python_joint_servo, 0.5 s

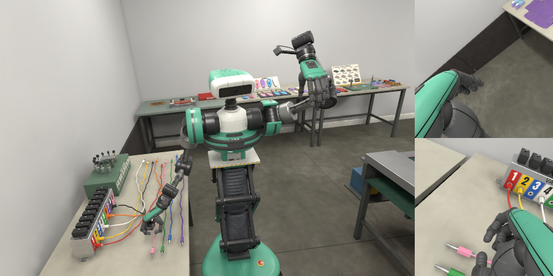R joints -16 14 17 120 -16 -82 86, 362 -452 902, 34 1 -94, 2 -100 0, 8, tips 18 31 106, 18 63 108, 6 43 74, -10 40 66, -22 39 59. L joints 128 45 -65 87 88 -115 41, 407 223 1500, 0 0 -100, -100 0 0, 96, tips 15 12 123, 21 -106 124, 4 -106 125, -13 -107 122, -28 -104 102. Torso joints 371. Base. Camera 1262 -183 1766, -91 3 -40, 7 99 -9
right.servo_j([-0.276, 0.238, 0.292, 2.090, -0.274, -1.431, 1.497])
right.gripper.move(0.008)
right.move_thumb(0.018, 0.031, 0.106)
right.move_index(0.018, 0.063, 0.108)
right.move_middle(0.006, 0.043, 0.074)
right.move_ring(-0.010, 0.040, 0.066)
right.move_little(-0.022, 0.039, 0.059)
left.servo_j([2.231, 0.793, -1.131, 1.514, 1.540, -2.006, 0.715])
left.gripper.move(0.096)
left.move_thumb(0.015, 0.012, 0.123)
left.move_index(0.021, -0.106, 0.124)
left.move_middle(0.004, -0.106, 0.125)
left.move_ring(-0.013, -0.107, 0.122)
left.move_little(-0.028, -0.104, 0.102)
torso.move(0.371)
base.move(0.000, 0.000, 0.000)

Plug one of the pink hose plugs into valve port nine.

right.servo_j([-0.302, 0.216, 0.268, 1.951, -0.319, -1.279, 1.575])
right.move_thumb(0.018, 0.030, 0.106)
right.move_index(0.017, 0.064, 0.108)
right.move_middle(0.006, 0.044, 0.074)
right.move_little(-0.021, 0.040, 0.058)
left.servo_j([2.230, 0.794, -1.131, 1.517, 1.540, -2.006, 0.716])
